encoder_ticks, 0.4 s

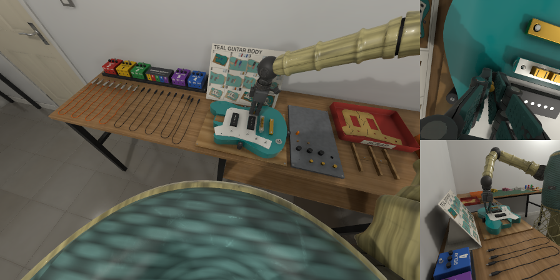R joints 122 33 43 107 -70 -57 155, 719 -155 81, 0 0 -100, -99 14 0, 8. Torso joints 648. Base. Head 7 55. Camera 121 8 636, 57 7 -82, 12 -99 0
3431,2423,2539,3267,1256,1395,3817,8,648,0,0,2048,2126,2674

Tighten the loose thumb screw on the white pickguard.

3434,2421,2536,3267,1258,1398,3877,0,648,0,0,2048,2125,2673
